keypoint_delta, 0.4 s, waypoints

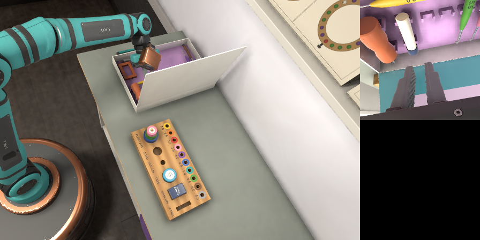R 37 870 646, 32 77 -55, 86 0 50, 15. Camera 1743, 16 87 47, 98 -18 0

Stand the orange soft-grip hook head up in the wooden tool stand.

R627540566494502499495502497
